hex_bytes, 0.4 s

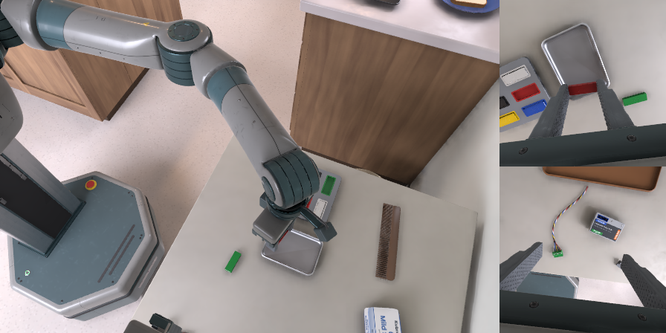R -154 632 -13, 0 100 0, -40 0 -92, 128. L 53 739 250, 0 100 0, -62 0 -79, 45. Camera 791, -1 87 49, 100 1 0

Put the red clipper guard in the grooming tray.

8007FB7FF80080080000081641B8807EE7FC5C8B98
